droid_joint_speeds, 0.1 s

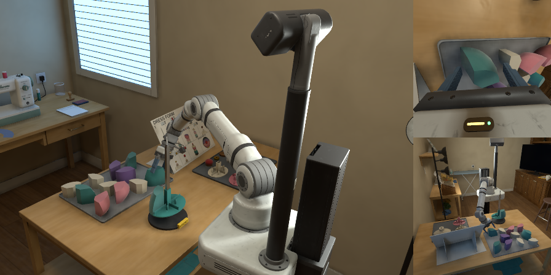R joints 32 69 63 32 63 127, 674 -254 71, 12 48 -87, -9 88 47, 86. Torso joints 599. Base. Camera -305 964 977, 46 -78 -42, -86 -52 4

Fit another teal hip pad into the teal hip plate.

[0.00, 0.00, 0.00, 0.00, 0.00, 0.00, 0.28, 0.000, 0.000, 0.000, 0.00]
